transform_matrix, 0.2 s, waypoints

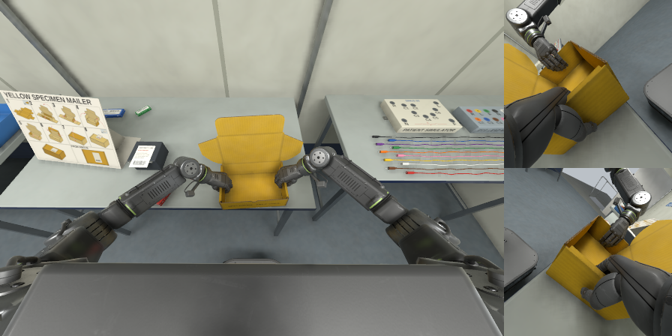R 433 -131 825, 0 0 -100, -4 100 0, 3, tips 13 38 101, 16 54 105, 4 54 105, -10 56 102, -23 56 91. L 422 121 798, 1 0 -100, -6 100 -1, 3, tips 13 -33 103, 17 -48 104, 4 -49 103, -11 -49 101, -24 -48 92. Base. Head 0 57. Camera 118 1 1451, 54 0 -84, 0 -100 0
right matrix: -0.999 -0.037 -0.001 0.433 -0.037 0.999 0.000 -0.131 0.001 0.000 -1.000 0.825; gripper: 0.003; thumb: 0.013 0.038 0.101; index: 0.016 0.054 0.105; middle: 0.004 0.054 0.105; ring: -0.010 0.056 0.102; little: -0.023 0.056 0.091
left matrix: -0.998 -0.062 0.014 0.422 -0.062 0.998 -0.004 0.121 -0.014 -0.005 -1.000 0.798; gripper: 0.003; thumb: 0.013 -0.033 0.103; index: 0.017 -0.048 0.104; middle: 0.004 -0.049 0.103; ring: -0.011 -0.049 0.101; little: -0.024 -0.048 0.092
base: 0.000 0.000 0.000
head: 0.005 1.003

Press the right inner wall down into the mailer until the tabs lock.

right matrix: -0.999 -0.033 -0.001 0.435 -0.033 0.999 -0.003 -0.133 0.001 -0.003 -1.000 0.823; gripper: 0.000; thumb: 0.018 0.063 0.084; index: 0.017 0.030 0.095; middle: 0.004 0.042 0.100; ring: -0.010 0.053 0.100; little: -0.022 0.055 0.091
left matrix: -0.998 -0.067 -0.003 0.421 -0.067 0.998 0.003 0.123 0.003 0.003 -1.000 0.784; gripper: 0.000; thumb: 0.019 -0.069 0.079; index: 0.017 -0.027 0.093; middle: 0.004 -0.040 0.099; ring: -0.010 -0.047 0.100; little: -0.022 -0.046 0.092
